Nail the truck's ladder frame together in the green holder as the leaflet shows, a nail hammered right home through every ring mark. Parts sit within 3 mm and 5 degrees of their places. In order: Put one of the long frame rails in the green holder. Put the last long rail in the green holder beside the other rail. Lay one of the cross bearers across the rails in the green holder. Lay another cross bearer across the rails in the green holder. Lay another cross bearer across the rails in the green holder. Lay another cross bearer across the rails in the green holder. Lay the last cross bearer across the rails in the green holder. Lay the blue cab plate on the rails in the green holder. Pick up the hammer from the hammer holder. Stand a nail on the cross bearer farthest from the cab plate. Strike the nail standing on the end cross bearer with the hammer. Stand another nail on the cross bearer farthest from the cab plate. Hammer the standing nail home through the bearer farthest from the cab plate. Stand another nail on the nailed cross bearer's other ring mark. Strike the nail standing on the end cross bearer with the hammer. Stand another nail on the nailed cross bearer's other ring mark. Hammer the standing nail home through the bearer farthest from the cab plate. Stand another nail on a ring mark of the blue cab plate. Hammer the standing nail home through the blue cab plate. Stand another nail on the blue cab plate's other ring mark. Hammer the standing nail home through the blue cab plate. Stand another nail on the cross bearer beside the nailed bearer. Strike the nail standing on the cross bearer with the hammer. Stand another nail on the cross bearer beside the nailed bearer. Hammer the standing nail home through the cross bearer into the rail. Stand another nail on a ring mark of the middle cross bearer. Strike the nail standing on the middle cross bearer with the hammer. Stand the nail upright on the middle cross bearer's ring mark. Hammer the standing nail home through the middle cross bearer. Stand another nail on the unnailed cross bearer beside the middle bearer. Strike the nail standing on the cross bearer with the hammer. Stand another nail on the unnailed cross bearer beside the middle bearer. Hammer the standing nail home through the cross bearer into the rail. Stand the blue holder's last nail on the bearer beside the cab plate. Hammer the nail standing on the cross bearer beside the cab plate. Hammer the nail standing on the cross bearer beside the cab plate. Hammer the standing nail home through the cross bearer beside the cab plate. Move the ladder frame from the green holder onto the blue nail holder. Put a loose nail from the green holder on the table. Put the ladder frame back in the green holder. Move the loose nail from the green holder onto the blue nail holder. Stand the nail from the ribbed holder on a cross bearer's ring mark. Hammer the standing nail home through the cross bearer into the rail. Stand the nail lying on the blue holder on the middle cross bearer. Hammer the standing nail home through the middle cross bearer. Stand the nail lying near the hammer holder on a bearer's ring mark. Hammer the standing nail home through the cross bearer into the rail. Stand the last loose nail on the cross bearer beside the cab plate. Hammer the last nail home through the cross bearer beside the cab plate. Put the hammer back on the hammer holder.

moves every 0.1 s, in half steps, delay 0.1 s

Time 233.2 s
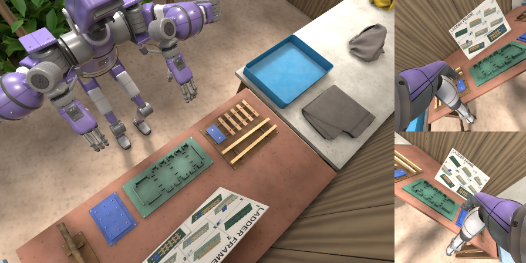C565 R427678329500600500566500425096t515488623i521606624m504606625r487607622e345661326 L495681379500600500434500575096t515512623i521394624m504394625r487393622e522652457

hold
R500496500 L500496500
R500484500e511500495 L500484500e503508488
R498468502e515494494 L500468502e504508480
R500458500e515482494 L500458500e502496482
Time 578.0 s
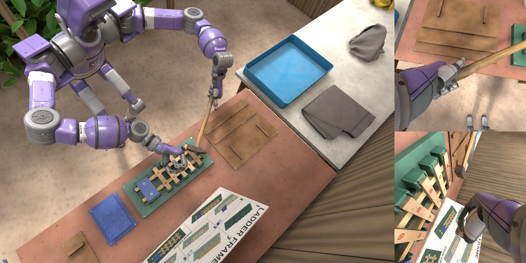C565 R498714304528541413595500531000t517539607i519551608m506543572r490540564e393666327 L524730401432573490428436526000t565403578i522462562m506459552r488459547e507687481

Rr500501498
Rm500501498
L500488500
L500468500
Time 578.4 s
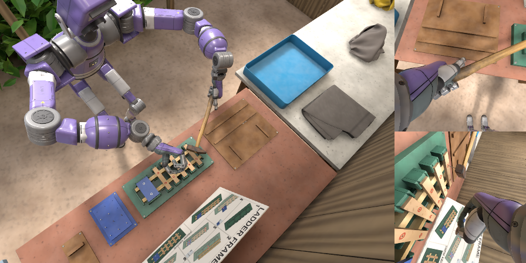C565 R498714304528541413595500531000t517539607i519551608m506544570r490541562e393666327 L524730401432573490428436526000t565403578i522462562m506459552r488459547e507686481

L500450500
L500444498
R500500500 L502448498492498495500
L504458498487496487500e497480524
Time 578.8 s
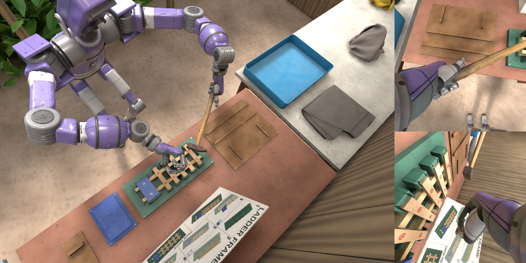C565 R498714304528541413595500531000t517539607i519551608m507544569r490541562e393666327 L524720401433573490427436525000t564403578i522461563m506459552r488460547e508683480

L502466502483494474500
L494470503482492462500
L488472503481488454500
L486472502481488450500
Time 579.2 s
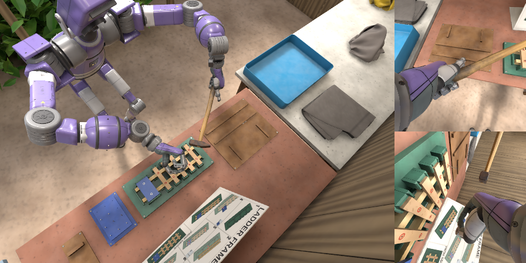C565 R498714304528541413595500531000t517539607i519551608m507544569r490541562e393666327 L525714401452585481414457526000t564403578i522461563m506459552r488460547e506680489

L486472502483488450500
L486476502483488450500
L486478502483488450500
L486478502483488452500
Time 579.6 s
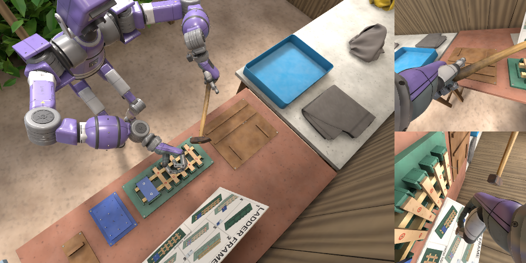C565 R498714304528541413595500531000t517539607i519551608m507544569r490541562e393666327 L523708401490595469402496520000t564404579i522462563m506459552r488460547e504679496

L486478502483488452500
L486478502485490450500e500502496
L486478500485488450500e504502484
L486480500483488450500
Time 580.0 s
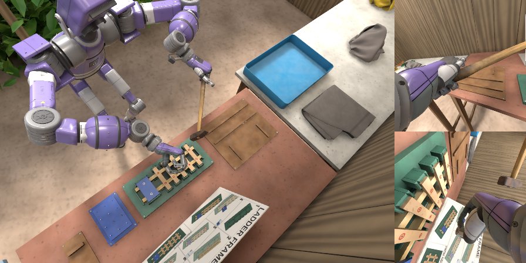C565 R498714304528541413595500531000t517539607i519551608m507544569r490541562e393666327 L521704401527588462406534511000t565404579i522462563m505459552r488459547e504680494

Rt500502499i500499499 L488480501483490452500
L488486501485490454500
L490484499486490462500
L492488499489492471500
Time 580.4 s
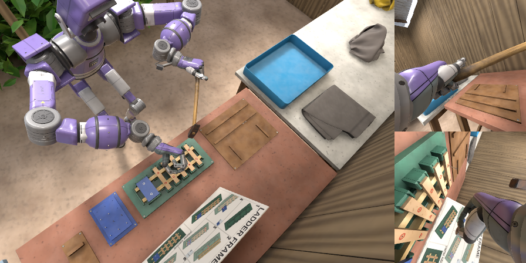C565 R498714304528541413595500531000t517539606i519551608m507544569r490541562e393666327 L520700401558570458423564500000t565404579i522462562m505459552r488459547e506684488

L496406485461494486500e505480474
L498282462416496499500e507440454
L496360477445500502500
L500608520534500498500e496532520
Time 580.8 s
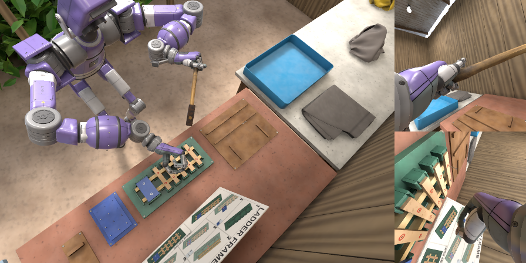C565 R498714304528541413595500531000t517539606i519551608m507544569r490541562e393666327 L519670396566545440430566472000t564403578i522463562m505459552r488459547e507677482

Ri501498499 L509790547599500493500e492580533
L506830557615500493500e493590507
Ri500498499 L497654530555500498500
L494386483459500506500e501470508
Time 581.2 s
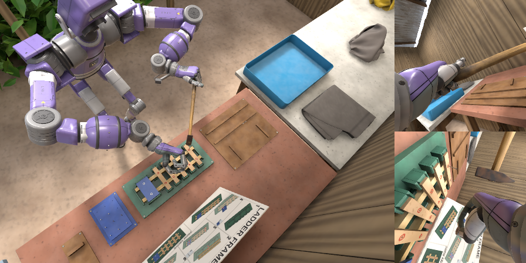C565 R498714304528541413595500531000t517539606i520551608m507544569r490541562e393666327 L520725406568570479433572518000t563401576i522462562m505459553r488460548e506692486

L497348470433500507500
L496484481455502503500t497499501
L500588498t501502503e495542493
L500554500t501502502e498520496
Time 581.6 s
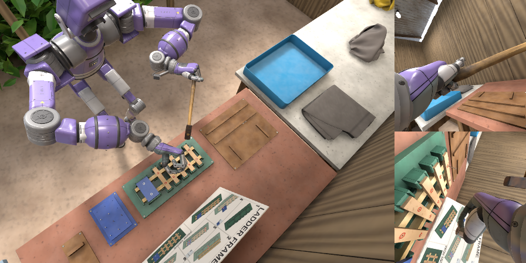C565 R498714304528541413595500531000t517539606i519551608m507544569r490541562e393666327 L519712401566562458430572496000t563403578i522463561m505459552r488459548e506692486

L498508500
hold
hold
L500414486465498504500
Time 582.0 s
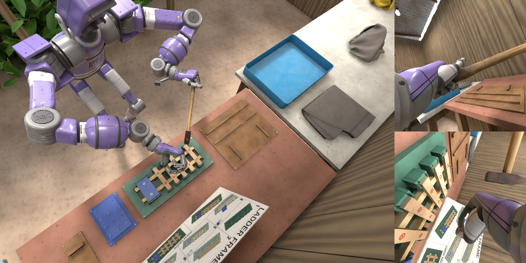C565 R498714304528541413595500531000t517539606i519551608m507544569r490541562e393666327 L519715401567562458431572496000t564403579i522463561m505459552r488459548e506693486

L498282462419496509500e511444473
L496358477445498506500
L498610520534500498500e494532513
L509792547599500493500e488580515
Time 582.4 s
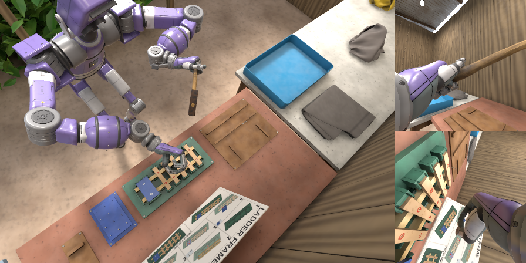C565 R498714304528541413595500531000t517539606i519551608m507544569r490541562e393666327 L519693397566550444429566476000t564403578i522462561m505459552r488459548e507689484

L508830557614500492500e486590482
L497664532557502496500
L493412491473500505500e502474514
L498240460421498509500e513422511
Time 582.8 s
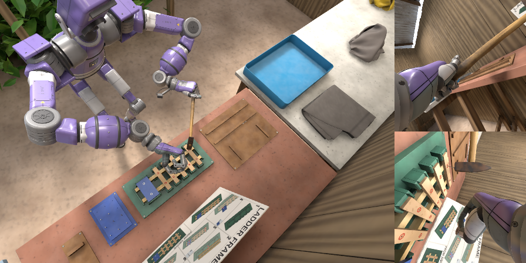C565 R498714304528541413595500531000t517539606i519551608m507544569r490541562e393666327 L520736405568567470432573507000t559397571i523461562m506460554r488462550e505697485

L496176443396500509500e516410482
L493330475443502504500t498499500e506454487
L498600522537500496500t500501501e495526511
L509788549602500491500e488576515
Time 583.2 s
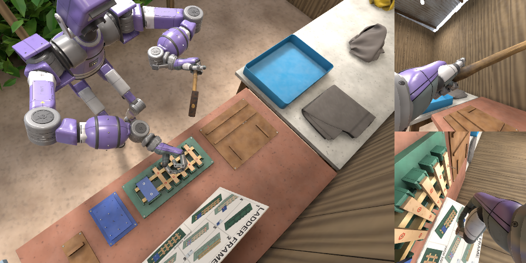C565 R498714304528541413595500531000t517539606i519551608m507544569r490541562e393666327 L519693397566549443429566475000t563402577i522462561m505459552r488459547e507689484

L508830555616502491500t501502502e484592480
L499664530557502496500
L493412493473500505500e502474516
L497238457421498509500e513422509
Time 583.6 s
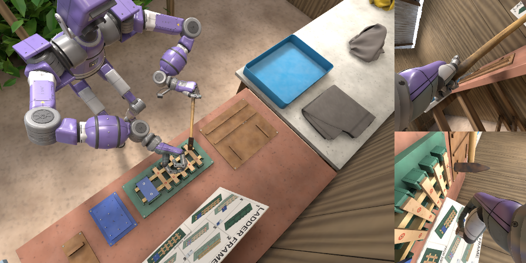C565 R498714304528541413595500531000t517539606i519551608m507544569r490541562e393666327 L520737405568567470432573507000t558396571i523461562m506460554r488463549e505698485

L496170441394500509500e515408477
L493334475445502504500t498500501e506456487
L498598522537500496500t501501502e496524514
L507788549602500491500e489574513
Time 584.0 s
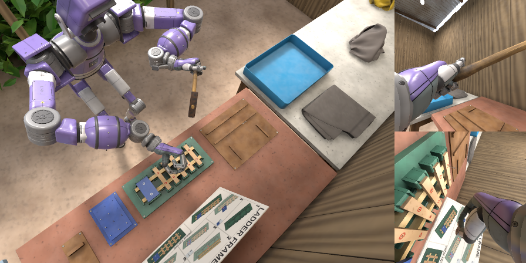C565 R498714304528541413595500531000t517539606i519551608m507544569r490541562e393666327 L519693397566549443429566475000t562402577i522462561m505459552r488459548e506689484

L506832557618500491500e486592480
L499658530555502496500
L495404491469500507500e504468521
L497318472447500506500e508442515
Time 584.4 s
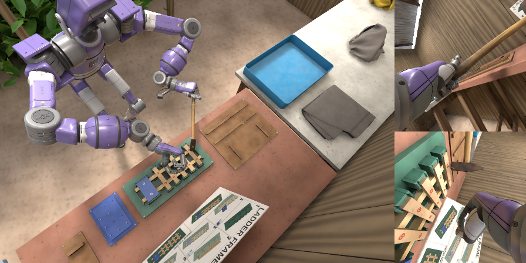C565 R498714304528541413595500531000t517539606i519551608m507544569r490541562e393666327 L520738405568567471432572508000t561398573i522461562m505460553r488462548e505698484

L496388483470502501500t501503503
L496470498
L500494500498500500500
L500496500
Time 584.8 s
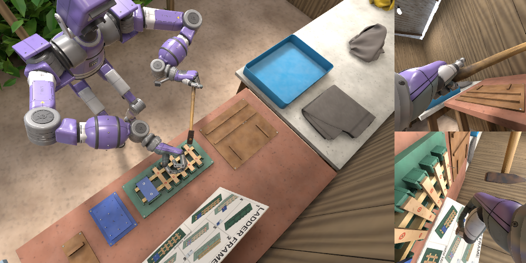C565 R498714304528541413595500531000t517539606i519551608m507544569r490541562e393666327 L519717402567562458431572495000t563403579i522463562m505459552r488459547e506693485

L500496500498500500500
hold
L498468496486500502500
L499348474441500506500e507462493
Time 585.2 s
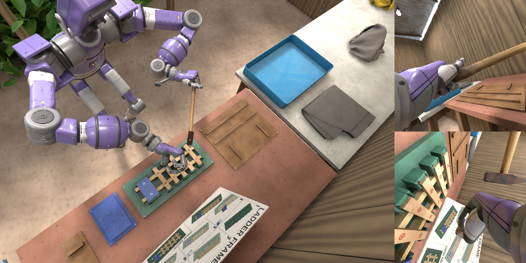C565 R498714304528541413595500531000t517539606i519551608m507544569r490541562e393666327 L520716401567562459431572495000t563403579i522463562m505459552r488459547e506693485

L496290465421502505500e508446483
L496478500488502501500e499494506
L502712536571502496500e490556521
L508830555614500492500e488588501
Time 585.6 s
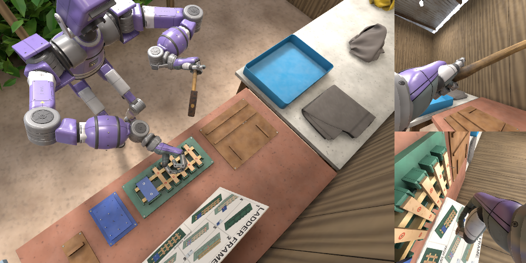C565 R498714304528541413595500531000t517539606i519551608m507544569r490541562e393666327 L519702399566554448430569483000t564402578i522462562m505459552r488459547e506691485

L503774549595500492500e489578475
L495526508510502501500e496508500
L493314471443502510500e506444519
L498196445407500508500e514414498
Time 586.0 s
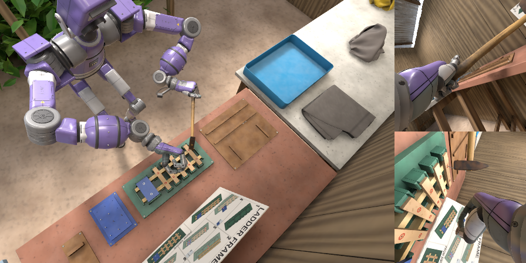C565 R498714304528541413595500531000t517539606i519551608m507544569r490541562e393666327 L520731404567566465431572503000t562400575i522462562m505459552r488460547e505695486

L493226453411500504500t499501502e513424475
L496472502492500499500t500501501e500492500
L504706537573500494500t502502501e490554515
L508826555615500493500e486588500
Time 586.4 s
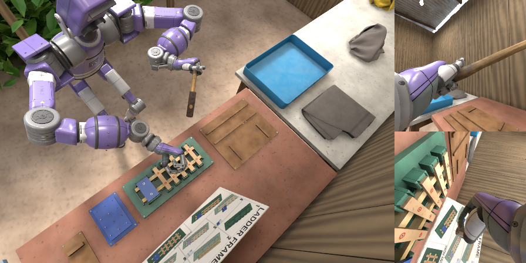C565 R498714304528541413595500531000t517539606i519551608m507544569r490541562e393666327 L519702399566554448430569483000t562402578i522462562m505459552r488459547e506692485

L501770548595502492500e488576477
L495534510510502501500e498508502
L495314473443500510500t509510511e508444521
L498196447407500508500e514414502
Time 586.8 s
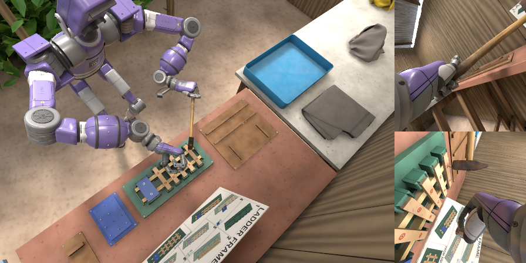C565 R498714304528541413595500531000t517539606i519551608m507544569r490541562e393666327 L520731404567566465431572503000t562400575i522462562m505459552r488460547e505695486

L493224453409500504500t498501502e513426477
L496472500492500501500t499500501e500492498
L504708537573500494500t501502502e490554517
L508832557618500491500e486590500
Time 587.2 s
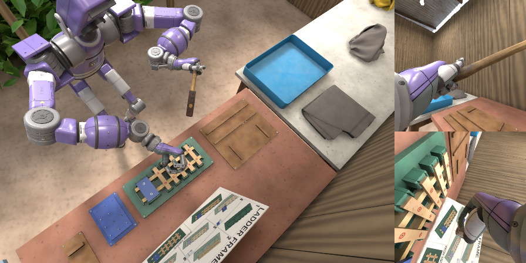C565 R498714304528541413595500531000t517539606i519551608m507544569r490541562e393666327 L519703398566554447429569482000t562402577i522462561m505459552r488459547e506692485

L503770549595502492500e489574475
L495526510510502501500t501502502e496508500
L495314473443500508500e508444521
L498196445407500508500e514416500
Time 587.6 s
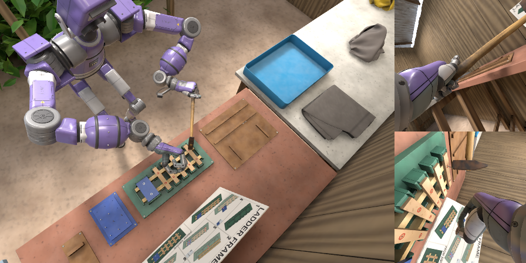C565 R498714304528541413595500531000t517539606i519551608m507544569r490541562e393666327 L520731405567566465431572503000t561400575i522462562m505459552r488460547e505696486

L493226453411500506500t499501502e513426477
L494468501492500501500t500501501e502488502
L504710537575500494500t502502501e490554515
L508828555614500490500e488586497
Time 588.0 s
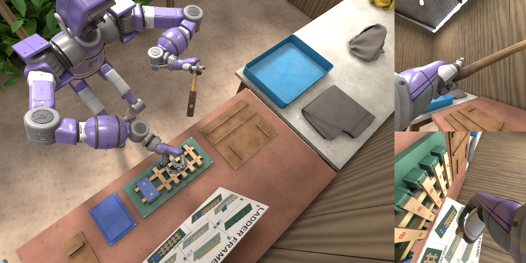C565 R498714304528541413595500531000t517539606i519551608m507544569r490541562e393666327 L519703399566555448429569483000t562402578i522463562m505459552r488459547e506692485

Rt500501499 L503770549596502490500e489576475
Ri500499499 L495526510510502499500e498506502
L495316473443500510500e506446521
Rt501501499 L498198445406500510500t506508509e514414502
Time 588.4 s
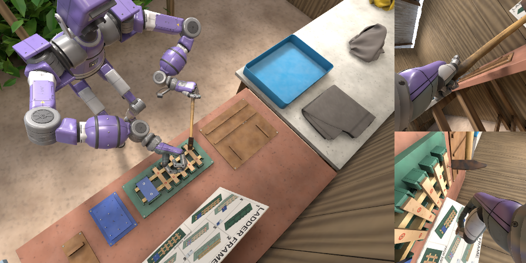C565 R498714304528541413595500531000t517539606i519551608m507544569r490541562e393666327 L520732405567565465431573504000t562400574i522462562m505459552r488460547e505696486

L493220451409500506500t499501502e514424479
L494466499492500501500t499500501e502490500
L504704537573500494500t501501502e490554515
Rt500502499i500498499 L508830557616500491500e486590498
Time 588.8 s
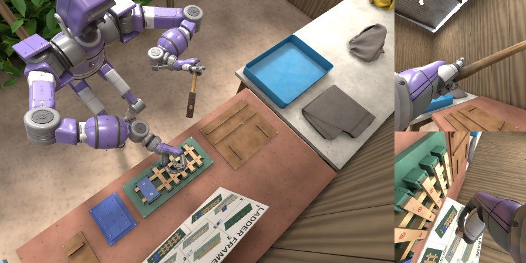C565 R498714304528541413595500531000t518539606i519551608m507544569r490541562e393666327 L519703398566554448429569483000t563402577i522462562m505459552r488459547e506692485

L503774551596502490500e487578474
L495532510510502499500e496510500
L497316475443500510500e507442525
L499194450406500510500e514412504
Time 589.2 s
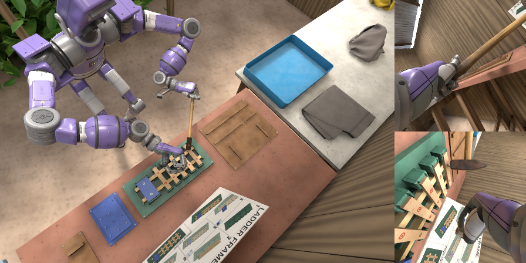C565 R498714304528541413595500531000t517539606i519551608m507544569r490541562e393666327 L520732404567565465431573504000t563400575i522462562m505459552r488460548e505696486

L493224453411500506500t499501502e513426477
L494466497490500501500e502490500
L504710537573500494500t501502501e490554515
L508832557616500491500e486590496
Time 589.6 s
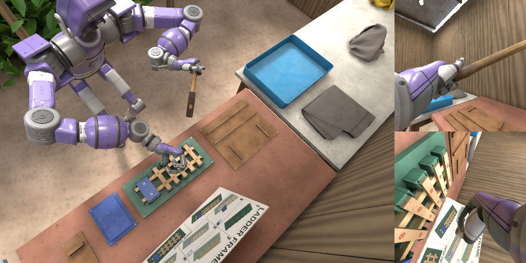C565 R498714304528541413595500531000t517539606i519551608m507544569r490541562e393666327 L519704399566554448429569483000t562402578i522462561m505459552r488459548e506692486

L503768549596500490500e489578473
L495530510512500499500e498508500
L494346479455500509500e508448523
L497346475461500506500
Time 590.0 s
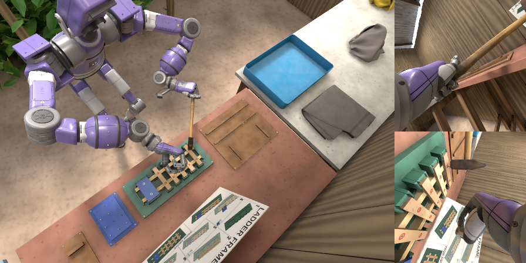C565 R498714304528541413595500531000t517539606i519551608m507544569r490541562e393666327 L520733405567565465431573504000t561400574i522462562m505459552r488460547e505696486

L497434490486500500500t500501502
Lt502502503
hold
hold
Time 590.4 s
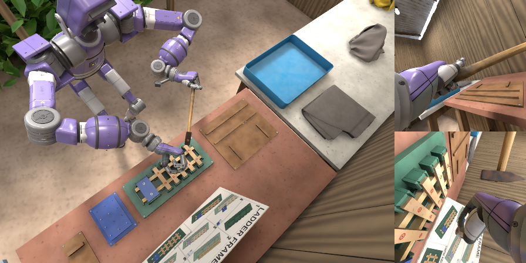C565 R498714304528541413595500531000t517539606i519551608m507544569r490541562e393666327 L519719402567562459431572497000t565404579i522463562m505459552r488459547e506694486

L498474496488500501500
L499358476445500504500e506466497
L498278462417500507500e510444481
L497444494476500501500e502486498
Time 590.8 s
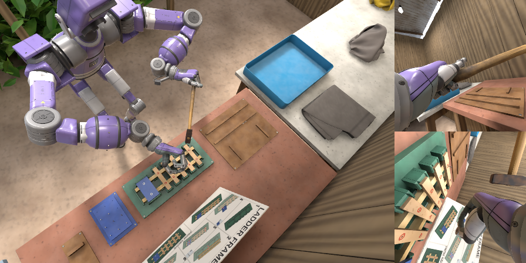C565 R498714304528541413595500531000t517539606i519551608m507544569r490541562e393666327 L520699398566552446430569480000t565404579i522463561m505459552r488459547e507687484

L500694532565500497500e492552517
L506824553611500494500e486588498
L502796553604502491500e487582472
L496556514518502498500e496516498
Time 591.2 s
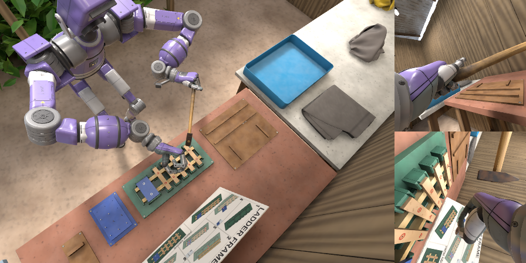C565 R498714304528541413595500531000t517539606i519551608m507544569r490541562e393666327 L520737405568567471432573510000t562399574i522462562m505460553r488461549e505701483

L495330475447500508500e508448523
L498202447409500508500e514414504
L494202447403502505500t501502502e514418481
L495434493480500502500e502482496
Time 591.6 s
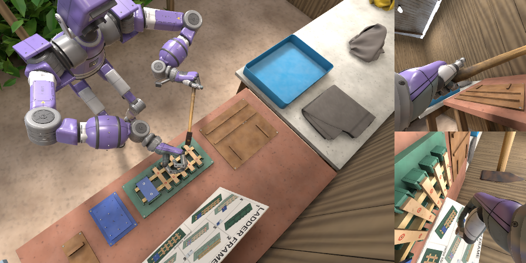C565 R498714304528541413595500531000t517539606i519551608m507544569r490541562e393666327 L520700398566551445430568479000t564403579i522463561m505459552r488459547e507687484

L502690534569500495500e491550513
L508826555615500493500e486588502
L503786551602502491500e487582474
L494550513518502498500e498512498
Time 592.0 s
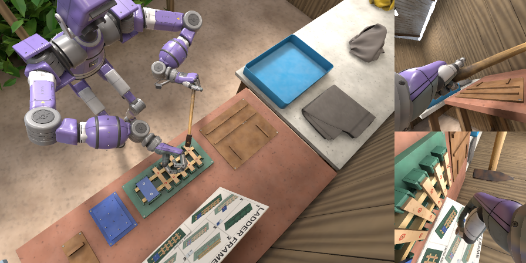C565 R498714304528541413595500531000t517539606i519551608m507544569r490541562e393666327 L520736405568567471432573510000t561398574i522462562m505460553r488461549e505701483

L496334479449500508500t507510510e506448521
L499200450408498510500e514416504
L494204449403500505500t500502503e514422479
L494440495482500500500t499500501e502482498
